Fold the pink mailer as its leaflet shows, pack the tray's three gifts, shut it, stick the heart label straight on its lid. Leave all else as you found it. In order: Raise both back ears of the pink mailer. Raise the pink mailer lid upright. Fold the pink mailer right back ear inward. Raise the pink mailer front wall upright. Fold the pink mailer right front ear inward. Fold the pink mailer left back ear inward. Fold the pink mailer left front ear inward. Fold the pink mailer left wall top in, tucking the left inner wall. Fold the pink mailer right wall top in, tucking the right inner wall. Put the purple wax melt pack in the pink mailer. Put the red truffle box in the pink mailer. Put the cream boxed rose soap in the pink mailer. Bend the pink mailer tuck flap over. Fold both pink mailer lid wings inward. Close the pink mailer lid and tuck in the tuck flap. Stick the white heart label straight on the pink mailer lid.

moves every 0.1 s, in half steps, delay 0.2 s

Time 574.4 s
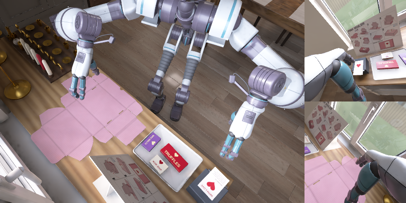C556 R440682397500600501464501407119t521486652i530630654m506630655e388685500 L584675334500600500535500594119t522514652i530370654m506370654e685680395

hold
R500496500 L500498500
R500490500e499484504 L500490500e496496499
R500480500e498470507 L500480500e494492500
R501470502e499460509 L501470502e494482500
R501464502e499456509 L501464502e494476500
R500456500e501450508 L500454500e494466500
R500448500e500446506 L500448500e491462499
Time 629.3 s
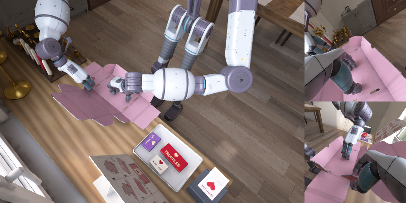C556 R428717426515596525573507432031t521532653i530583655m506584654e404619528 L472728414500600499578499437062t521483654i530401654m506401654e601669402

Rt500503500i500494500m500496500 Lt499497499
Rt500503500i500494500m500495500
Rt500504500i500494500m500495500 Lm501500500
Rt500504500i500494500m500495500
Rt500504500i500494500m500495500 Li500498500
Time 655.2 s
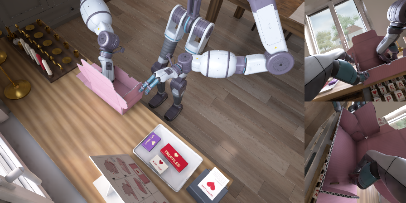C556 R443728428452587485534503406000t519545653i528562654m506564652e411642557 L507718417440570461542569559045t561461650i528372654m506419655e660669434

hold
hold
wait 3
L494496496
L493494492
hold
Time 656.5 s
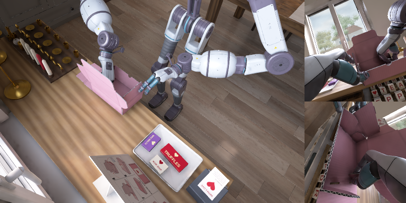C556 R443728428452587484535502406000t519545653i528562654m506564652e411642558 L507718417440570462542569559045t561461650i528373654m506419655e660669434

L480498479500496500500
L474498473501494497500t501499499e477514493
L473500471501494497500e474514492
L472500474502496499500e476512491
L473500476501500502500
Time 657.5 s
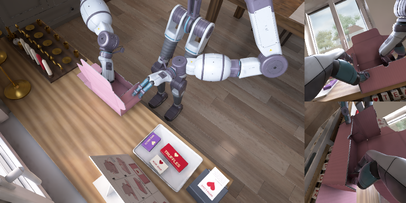C556 R443728428452586484535502406000t519545653i528562654m506564652e411642557 L498718411438568462540570559046t562463650i527373654m506419655e654672432

L485504482516538480500t501495498e497428406
L487502486517530475500t501497499
L487504487516528473500
L486506490516526471500t496500502m500498501
L489508493516520471500t495498500m500494502
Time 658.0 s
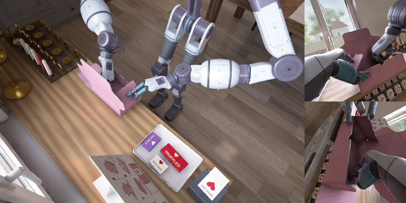C556 R443728428452586485535502406000t519545653i528562654m506564652e411642557 L496718407440580490566556550044t565461649i527371654m506422653e654658413

L490510495516518471500t496501500m500491503
L490514495515516470500t500503500m500488504
L489512498512510468500t501501499m501488504
L490514501509500465500t501498499m501488504
L489518504509494463500t498498500m502488503e435470453
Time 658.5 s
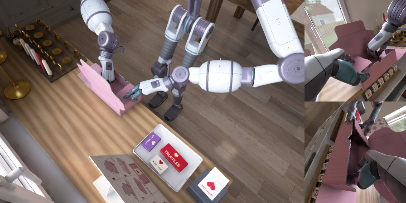C556 R443728428452586485535503406000t519545653i528563654m506564652e411642557 L496717406458591506583535545047t563463650i529371654m505421653e646641394

L487522506509494463500m502489503
Lt498499501m502490503
R494506496500500500500 L494504496501500502500t500495500m501494502
L496506495500502506500t501491498
R495506498 Lt500490497m501496501
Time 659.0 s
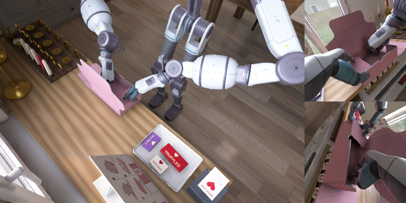C556 R443728428452586484535502406000t519545653i528563654m506564652e412642557 L496716406474596507585519550047t561462650i531371654m506418654e637634385

Lt501493498
R500506500 Lt501495498i498503501m501499500
R503508501 L499508504t501497499m501499501
R506520504503498497500 L499520509506500485500
R507532508505498496500 L500532517509498471500
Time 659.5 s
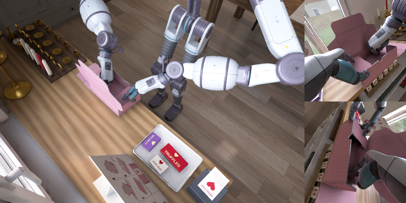C556 R442728428452586484534502406000t519545653i528563654m506564652e411642558 L495716405471596506585522548046t563459649i530370653m506415655e639635386

R508536510 L499534522511490458500t497502502
L502534525512482447500t499502500
L505532520504492450500t501503499
L506516504495510461500t499502500
L506494494489520474500t498501501i497502501m501500500e458476476
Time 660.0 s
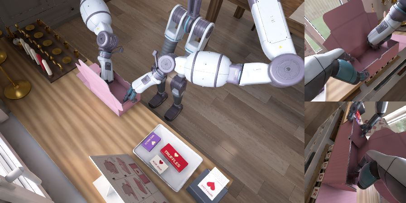C556 R442728428452586484535502406000t518545653i528562654m506564652e412642558 L496718408495599509582499557049t562460649i531367652m506414656e629634383

L504494494492516482500t498500501i498500500e473480482
hold
L499500498501502496500
L499500498i497501500
R499502498500500500500 L499502498500500500500
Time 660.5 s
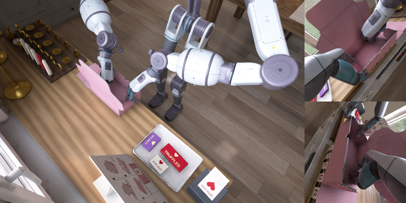C556 R442728428452587484535502406000t518545653i528562654m506564652e411642558 L498718407510599502586490549050t561461650i531368653m506415656e620632379

hold
Li498499500m501498501
hold
hold
Li498501500
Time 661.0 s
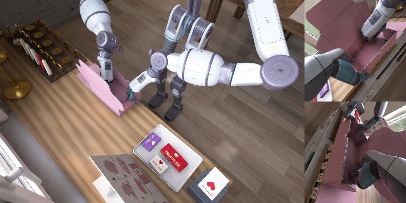C556 R442728428452586484535502406000t519545653i528563654m506564653e411643558 L498718407510599502586490549049t561461650i530368653m506416656e620632379

hold
R504516505502500499500 L500502500499502496500
R506530511504500499500 L502498499496506495500i498500500
R506534513506500498500 L501498497494506496500
hold
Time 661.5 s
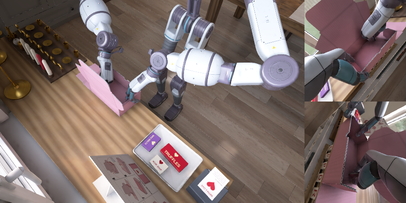C556 R442728428452586484535502406000t519545653i528563654m506564653e411642558 L498717406511599501587490548049t561461649i530368653m506415656e620632379

R504534511
hold
Li497502501m500500499
R504534511 Lm499509499
hold
Li498501500m499506500
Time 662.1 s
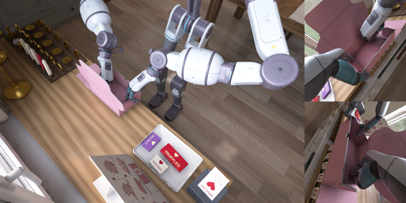C556 R442728428452587484535502406000t518545653i528563654m506564652e412642558 L498717406512599499588490547050t561461649i530367652m506415656e619631378

Lm500502500
Li498501500
hold
Lt500500501
hold
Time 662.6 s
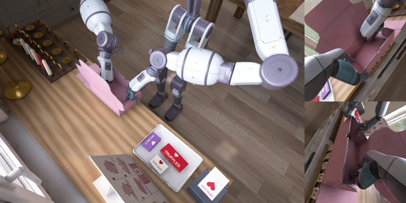C556 R442728428453587484535502406000t518545653i528563654m506564653e412643558 L498717407512599499588490546045t561461649i529369653m505423656e619631378

Li498501500
hold
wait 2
Lm500508499
Li498501500m501512495
Lm501512495
